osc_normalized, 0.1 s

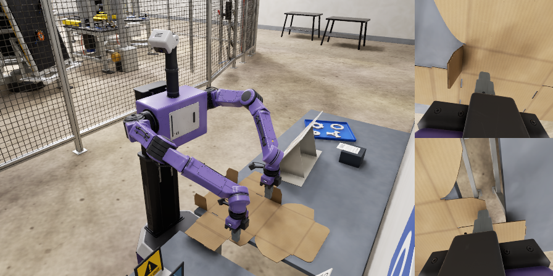R 626 -201 807, 0 0 -100, 9 -100 0, 0. L 604 60 854, 0 0 -100, 9 -100 0, 0. Base. Camera 1141 -919 1733, -60 64 -47, 73 68 0

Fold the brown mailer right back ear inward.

[0.001, -0.008, -0.001, 0.000, 0.000, 0.000, 1.00, -0.003, 0.015, -0.078, 0.000, 0.000, 0.000, 1.00, 0.000, 0.000, 0.000]
